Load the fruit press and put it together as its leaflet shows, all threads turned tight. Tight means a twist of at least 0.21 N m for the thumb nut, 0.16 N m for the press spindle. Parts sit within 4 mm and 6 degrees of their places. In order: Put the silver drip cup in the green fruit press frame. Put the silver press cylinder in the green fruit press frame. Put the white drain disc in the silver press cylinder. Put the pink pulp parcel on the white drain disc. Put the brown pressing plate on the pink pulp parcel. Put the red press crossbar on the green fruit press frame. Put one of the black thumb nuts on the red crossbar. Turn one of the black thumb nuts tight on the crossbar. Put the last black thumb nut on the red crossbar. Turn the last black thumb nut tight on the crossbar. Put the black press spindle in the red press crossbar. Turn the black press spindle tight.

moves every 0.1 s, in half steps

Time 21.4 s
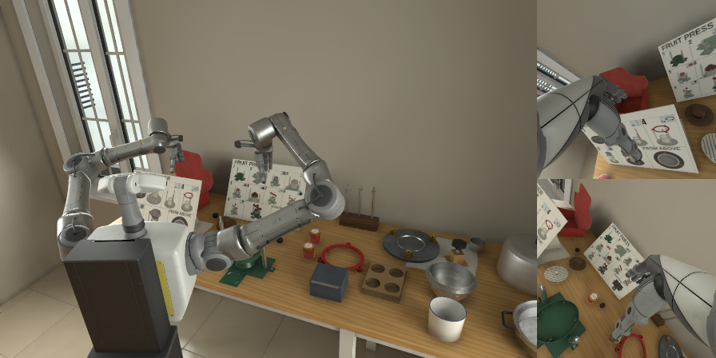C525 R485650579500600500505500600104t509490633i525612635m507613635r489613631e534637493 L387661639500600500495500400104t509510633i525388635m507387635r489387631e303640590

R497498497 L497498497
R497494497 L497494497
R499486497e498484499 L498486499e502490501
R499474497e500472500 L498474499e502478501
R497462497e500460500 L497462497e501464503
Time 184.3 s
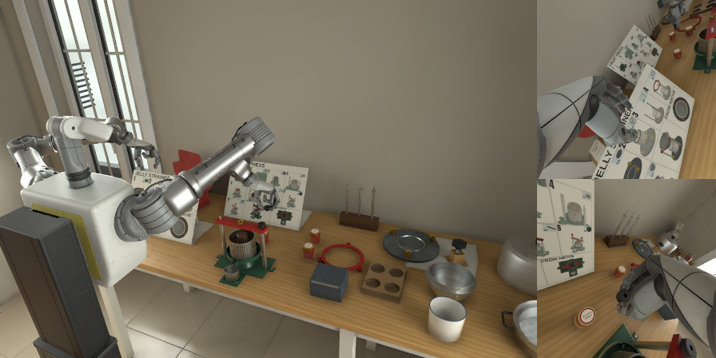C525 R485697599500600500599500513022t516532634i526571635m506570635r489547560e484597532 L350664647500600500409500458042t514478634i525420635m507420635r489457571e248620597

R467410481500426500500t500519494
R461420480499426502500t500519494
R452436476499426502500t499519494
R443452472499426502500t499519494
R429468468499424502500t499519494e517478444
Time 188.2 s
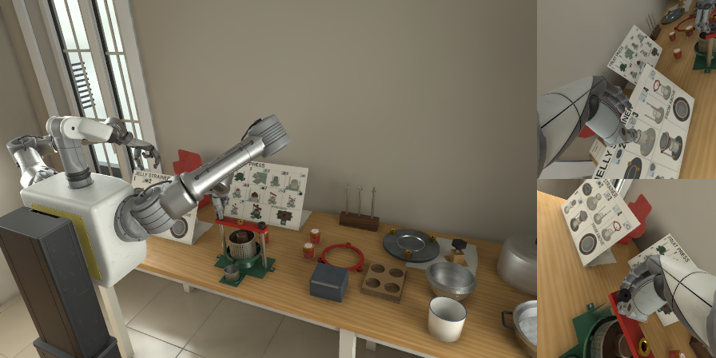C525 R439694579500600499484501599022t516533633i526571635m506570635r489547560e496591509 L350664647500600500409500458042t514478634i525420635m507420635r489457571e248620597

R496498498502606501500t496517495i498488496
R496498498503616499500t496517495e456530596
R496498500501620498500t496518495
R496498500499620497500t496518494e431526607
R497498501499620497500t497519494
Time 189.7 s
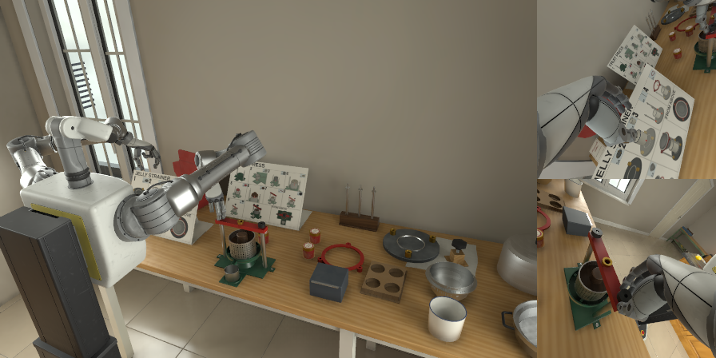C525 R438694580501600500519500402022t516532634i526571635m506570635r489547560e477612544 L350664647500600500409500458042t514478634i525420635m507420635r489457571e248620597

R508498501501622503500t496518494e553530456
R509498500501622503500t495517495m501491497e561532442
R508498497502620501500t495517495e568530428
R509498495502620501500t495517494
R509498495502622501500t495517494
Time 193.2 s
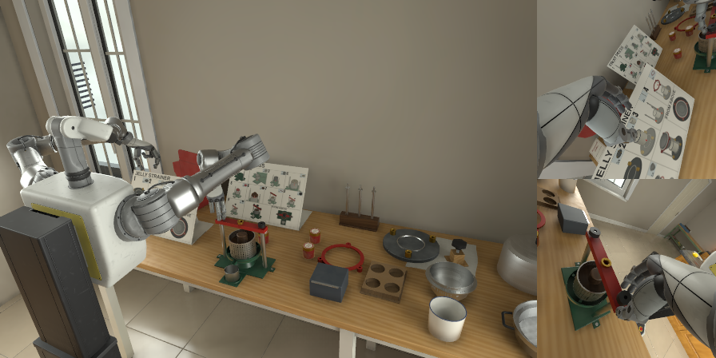C525 R439694580499600500536501407037t514524634i526577635m506578636r489544571e477612544 L350664647500600500409500458042t514478634i525420635m507420635r489457571e248620597

R501496498500382496500
R500496496501382498500
R502498496501380498500e491454491
R503496497501380498500
R501496498501380498500
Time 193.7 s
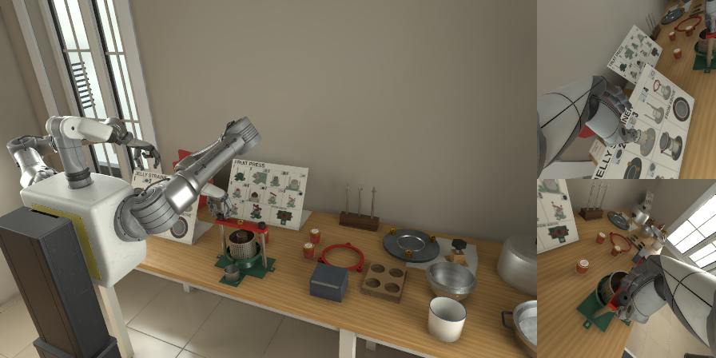C525 R439694580500600500599500485037t514524634i526577635m506578636r489544571e473599543 L350664647500600500409500458042t514478634i525420635m507420635r489457571e248620597

R499496497501380498500e538472456
R500498496500380500500
R502498496502380501500
R502498496502382501500e560476415
R500498496502380501500
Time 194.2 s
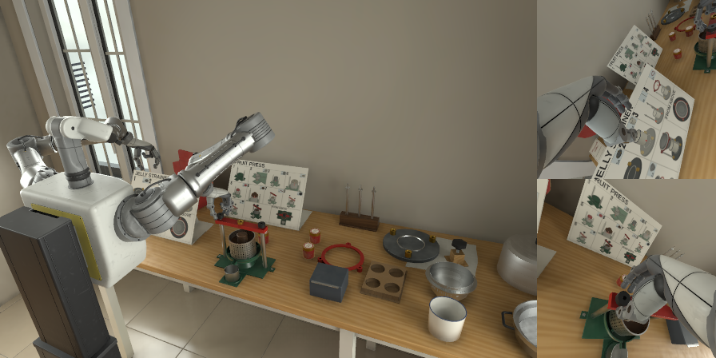C525 R439694580500600499562500579037t514524634i526577635m506578636r489544571e485592528 L350664647500600500409500458042t514478634i525420635m507420635r489457571e248620597

R500498496502380501500t500502500i500499500m500498500e554482406
R500500496501386503500t501505500i500495500m500495500
R500500496501394503500t501506500m500494500e504456453
R501498498503430503500t501505500i500495500m500494500
R502494501503470503500t500502499i500499499m500498499
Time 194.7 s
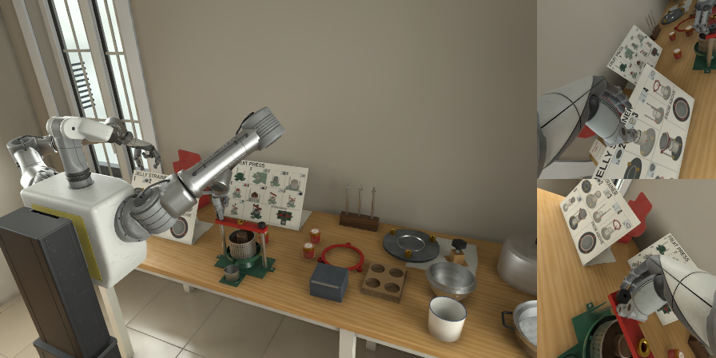C525 R439694580501600500476501597027t515529635i526572635m506572636r489544571e491584513 L350664647500600500409500458042t514478634i525420635m507420635r489457571e248620597

Rt501514496i499494498m500494497r500500499
Rt503527491i498488497m500489495r500500497
R499500497499502502500t504536485i498484495m500485493
R499500497499534502500t503533487m500488495r500500497
R499500497500576500500t503530489i498485495m499489496r500500497e519552517
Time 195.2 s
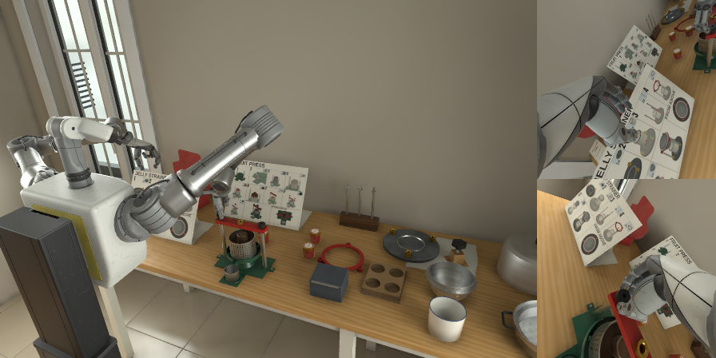C525 R439694580500600499481501598020t516532633i526570635m507567633r489544568e492585512 L350664647500600500409500458042t514478634i525420635m507420635r489457571e249620597

R498498499502604501500t502526491i498487496m499491497r500500497
R497498501503616499500t502523492i498488497m500492497r500501497e466534584
R497498501501620498500t502521493i499490497m500495498r500501497
R497498501499620497500t501518495i499492498m500497499r500501497
R499500502499618497500t501515496i499494499m500498500r500501497e435528594
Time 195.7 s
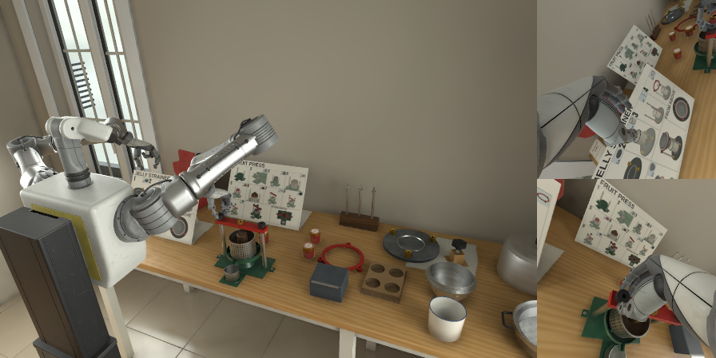C525 R439694579499600500571501570021t515531634i526569635m506567634r489545563e485594529 L350664647500600500409500458042t514478634i525420635m507420635r489457571e249620597

R499500502501618498500t501513497i499495499m500499500
R499498502501618498500t501512497i499496499r500501498
R501500503499620497500t501511497i499497499m501500500r500501499
R501500503499620497500t501511497
R502500501499618497500t501511497e475528530
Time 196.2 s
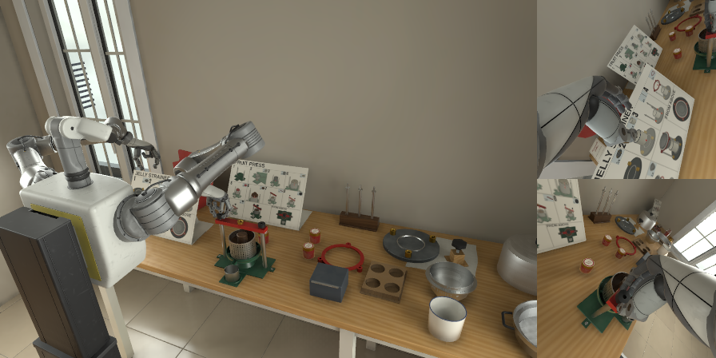C525 R438694579499600500599501484023t515530634i525570635m507568634r489546560e475604544 L350664647500600500409500458042t514478634i525420635m507420635r489457571e249620597

R504500502500618500500t501514497i499495499m500497499e483516519
R504500502500620500500t501518495i499493498m499495498
R506500501501620498500t501518495i499492498
R507500499501620498500t501516495
R507500499502618501500t501515495e542534471
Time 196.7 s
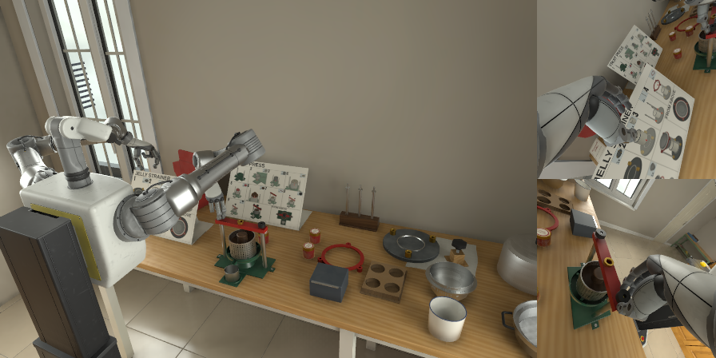C525 R438694580500600500536500407022t515532634i525571635m506568634r489547560e476612544 L350664647500600500409500458042t514478634i525420635m507420635r489457571e249620597

R507500499502618501500t501515496
R506500496502620501500t501515496
R506500496500620500500t501516495i499491497
R506500496499620502500t501516495
R504500495501620503500t501515495
